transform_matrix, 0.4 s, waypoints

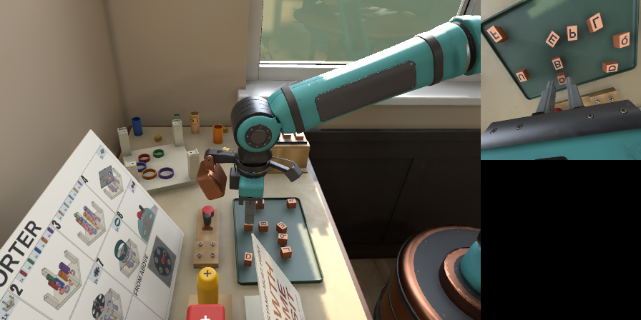R 799 31 50, -1 -1 -100, 13 99 -1, 21. Camera 871 588 572, -7 -82 -56, -100 6 3
matrix: -0.992 0.128 -0.006 0.799 0.128 0.992 -0.010 0.031 0.005 -0.011 -1.000 0.050; gripper: 0.021

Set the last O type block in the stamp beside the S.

matrix: -0.994 0.112 0.002 0.800 0.112 0.994 -0.002 0.033 -0.003 -0.002 -1.000 0.026
